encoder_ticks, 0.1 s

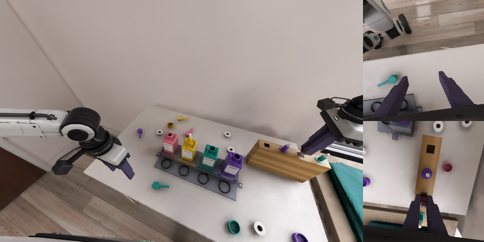R joints 107 73 -109 96 -85 87 -52, 442 -439 193, 0 0 -100, 96 -28 0, 14. L joints 109 63 -123 134 84 -72 53, 321 250 128, 0 0 -100, 28 96 0, 72. Torso joints 395. Base. Camera 151 8 587, 71 7 -71, 10 -100 0
3271,2878,804,3136,1080,3037,1458,14,3287,2768,644,3574,3008,1225,2651,72,395,0,0,2048

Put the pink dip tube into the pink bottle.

3321,2869,849,3119,1104,3129,1456,10,3287,2769,644,3574,3008,1226,2650,72,395,0,0,2048
